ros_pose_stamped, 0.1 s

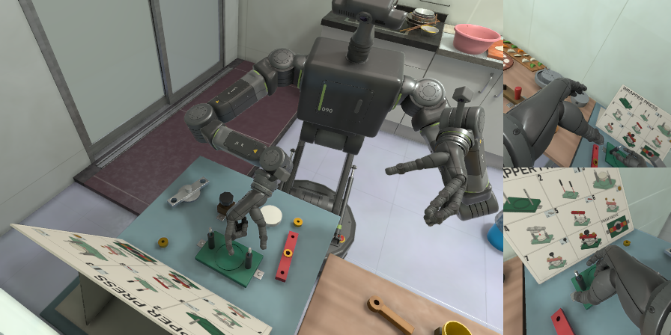R 632 -130 861, 60 38 -70, 54 -84 0, 43, tips 15 6 125, 15 85 126, 6 44 70, -10 40 64, -22 40 56. L 534 158 1095, 55 -73 -40, -82 -57 -9, 96, tips 15 12 123, 21 -106 124, 4 -106 125, -13 -107 122, -28 -104 102. Camera 998 -26 1515, -68 -20 -71, -34 94 6
right_pose: {position: {x: 0.6322, y: -0.1295, z: 0.8606}, orientation: {x: -0.886, y: -0.258, z: -0.370, w: 0.109}}
right_gripper: {position: 0.0433}
right_thumb: {thumb_x: 0.0155, thumb_y: 0.0065, thumb_z: 0.1250}
right_index: {index_x: 0.0150, index_y: 0.0855, index_z: 0.1260}
right_middle: {middle_x: 0.0065, middle_y: 0.0441, middle_z: 0.0700}
right_ring: {ring_x: -0.0098, ring_y: 0.0400, ring_z: 0.0640}
right_little: {little_x: -0.0219, little_y: 0.0401, little_z: 0.0556}
left_pose: {position: {x: 0.5336, y: 0.1581, z: 1.0945}, orientation: {x: 0.730, y: -0.410, z: 0.501, w: 0.221}}
left_gripper: {position: 0.0960}
left_thumb: {thumb_x: 0.0150, thumb_y: 0.0119, thumb_z: 0.1231}
left_index: {index_x: 0.0211, index_y: -0.1056, index_z: 0.1242}
left_middle: {middle_x: 0.0040, middle_y: -0.1062, middle_z: 0.1253}
left_ring: {ring_x: -0.0126, ring_y: -0.1069, ring_z: 0.1215}
left_little: {little_x: -0.0282, little_y: -0.1044, little_z: 0.1022}

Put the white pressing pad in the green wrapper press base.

right_pose: {position: {x: 0.6050, y: -0.1309, z: 0.8801}, orientation: {x: -0.901, y: -0.287, z: -0.312, w: 0.091}}
right_gripper: {position: 0.0592}
right_thumb: {thumb_x: 0.0155, thumb_y: -0.0035, thumb_z: 0.1240}
right_index: {index_x: 0.0151, index_y: 0.0965, index_z: 0.1249}
right_middle: {middle_x: 0.0065, middle_y: 0.0440, middle_z: 0.0744}
right_ring: {ring_x: -0.0098, ring_y: 0.0400, ring_z: 0.0661}
right_little: {little_x: -0.0214, little_y: 0.0398, little_z: 0.0578}
left_pose: {position: {x: 0.5335, y: 0.1581, z: 1.0945}, orientation: {x: 0.729, y: -0.410, z: 0.501, w: 0.221}}
